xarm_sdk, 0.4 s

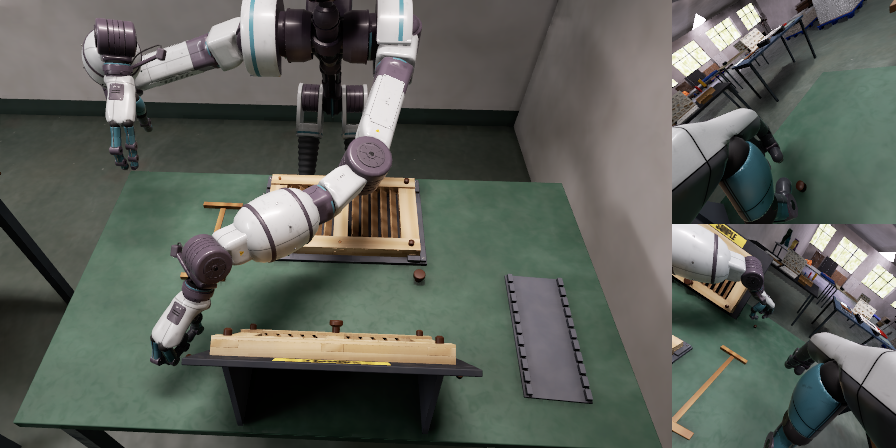R 501 -459 279, 0 0 -100, 100 0 0, 119, tips 21 -14 152, 30 130 154, 6 130 155. L 945 -289 59, 4 -1 -100, -87 50 -4, 13, tips 24 -34 133, 26 -82 135, 9 -54 93. Base. Camera 1401 80 1055, -64 -3 -76, -4 100 0
right.set_servo_cartesian([501.0, -459.1, 279.2, 179.9, 0.3, 90.0])
right.set_gripper_position(850)
right.move_thumb(21.3, -13.5, 151.9)
right.move_index(29.9, 129.6, 153.6)
right.move_middle(5.8, 130.3, 154.5)
left.set_servo_cartesian([945.1, -288.6, 58.6, -177.9, 0.3, -119.8])
left.set_gripper_position(96)
left.move_thumb(23.9, -34.4, 133.1)
left.move_index(25.6, -82.4, 135.2)
left.move_middle(8.6, -54.0, 92.9)
base.move(0.0, 0.0, 0.0)

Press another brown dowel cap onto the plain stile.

right.set_servo_cartesian([501.5, -459.1, 279.3, 179.9, 0.3, 90.0])
right.move_thumb(21.3, -13.4, 152.0)
right.move_index(30.0, 129.5, 153.6)
right.move_middle(5.7, 130.2, 154.5)
left.set_servo_cartesian([946.9, -288.6, 35.5, -177.7, 0.1, -119.8])
left.set_gripper_position(97)
left.move_thumb(23.9, -34.2, 132.8)
left.move_index(25.8, -82.7, 135.2)
left.move_middle(8.7, -54.1, 92.3)
base.move(-0.1, 0.0, 0.0)
